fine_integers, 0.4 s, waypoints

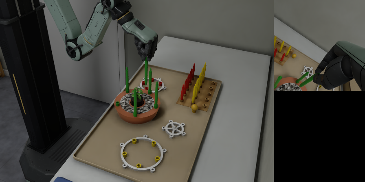R 591 -14 303, 5 1 -100, 100 4 5, 0, tips 19 46 149, 22 67 150, 8 54 76, -14 52 67. Base. Camera 1055 -924 907, -39 70 -60, 87 49 0
59085,-1448,30288,21612,22471,640,0,1923,4568,14872,2176,6703,15018,842,5448,7559,-1355,5215,6731,0,0,0

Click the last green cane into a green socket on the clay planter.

52872,-9112,28791,22900,21169,502,0,2100,5346,14660,2319,5943,14780,841,5455,7558,-1354,5223,6733,15,0,0
